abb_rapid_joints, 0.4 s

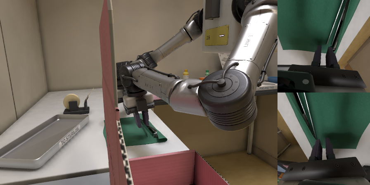R joints 54 14 -76 89 63 -98 -30, 450 0 58, -16 -4 -99, 97 20 -16, 14. L joints 39 36 -60 110 59 -101 -17, 412 154 61, -13 -3 -99, -97 -20 14, 17. Torso joints 384. Base. Camera 464 819 313, -7 -97 -21, -100 7 -3
T_ROB_R: MoveAbsJ [54.2,13.6,-76.3,89.3,63.0,-97.8,-30.3], vmax, fine, tool0;
T_ROB_R: g_MoveTo 13.6;
T_ROB_L: MoveAbsJ [39.1,35.5,-59.7,110.1,58.9,-100.9,-16.7], vmax, fine, tool0;
T_ROB_L: g_MoveTo 16.8;
Set_torso [383.6];
Set_base [0.0,0.0,0.0];

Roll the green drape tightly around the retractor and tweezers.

T_ROB_R: MoveAbsJ [57.5,10.3,-75.1,76.8,57.7,-90.5,-35.4], vmax, fine, tool0;
T_ROB_R: g_MoveTo 26.3;
T_ROB_L: MoveAbsJ [45.1,34.6,-59.8,96.8,55.3,-94.6,-31.3], vmax, fine, tool0;
T_ROB_L: g_MoveTo 26.4;
Set_base [0.0,0.1,0.0];
